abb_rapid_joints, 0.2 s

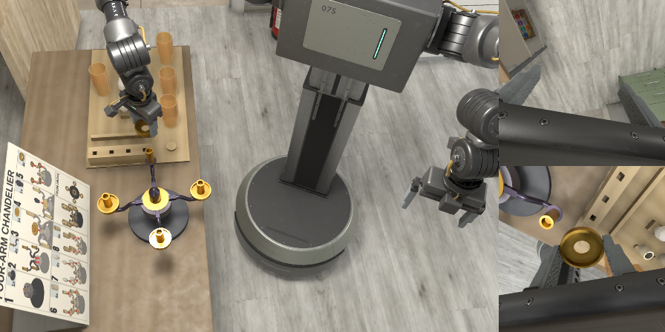R joints 95 72 -108 119 -78 -5 -25, 388 -460 206, 0 0 -100, -31 -95 0, 57. L joints 134 34 -124 105 -75 32 155, 506 291 445, 0 0 -100, 0 100 0, 110. Torso joints 895. Base. Camera 1109 33 1369, -52 -13 -85, -34 94 6
T_ROB_R: MoveAbsJ [95.0,71.6,-107.8,118.9,-77.9,-4.8,-25.5], vmax, fine, tool0;
T_ROB_R: g_MoveTo 56.8;
T_ROB_L: MoveAbsJ [133.6,34.0,-123.5,105.0,-74.8,32.1,154.7], vmax, fine, tool0;
T_ROB_L: g_MoveTo 110.0;
Set_torso [894.6];
Set_base [0.0,0.0,0.0];

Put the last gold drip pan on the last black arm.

T_ROB_R: MoveAbsJ [99.3,63.8,-113.4,114.1,-74.6,-2.4,-22.9], vmax, fine, tool0;
T_ROB_R: g_MoveTo 49.2;
T_ROB_L: MoveAbsJ [133.4,34.1,-123.5,105.2,-74.6,31.9,154.9], vmax, fine, tool0;
Set_torso [896.7];
Set_base [0.2,-0.1,0.0];
